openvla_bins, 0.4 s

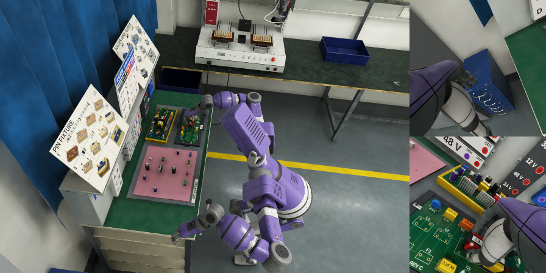R -98 -89 1986, -6 68 73, -99 -12 4, 28, tips 15 24 124, 23 67 125, 6 67 125, -10 42 56. L -79 446 1330, -6 67 74, 98 -10 17, 96, tips 15 12 123, 21 -106 124, 4 -106 125, -13 -107 122. Base. Camera 1480, 6 -68 -73

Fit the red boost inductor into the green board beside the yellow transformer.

128 131 132 128 128 128 35 128 128 128 128 128 128 128 128 128 128 128 128 128 128 128 128 128 128 255 128 128 128 128 128 128 128 128 128 128 128 128 128 128 128
